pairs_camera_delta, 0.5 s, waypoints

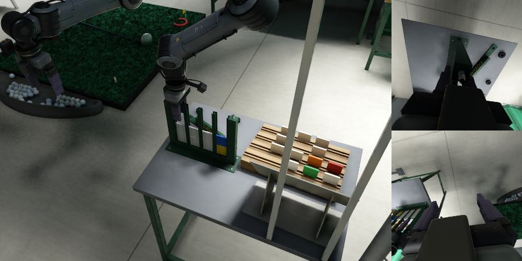R -474 -140 1094, 6 69 72, -90 -28 34, 94. L -56 -60 1225, 5 69 72, 43 -66 61, 32. Base. Camera 1022, -6 -69 -72

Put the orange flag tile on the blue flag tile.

R: position x=+0 y=+0 z=+0 | L: position x=+12 y=-55 z=-64 rotation rx=+0.3 ry=+0.4 rz=+0.3 | base forward=+0 left=+0 turn_left=+0.0
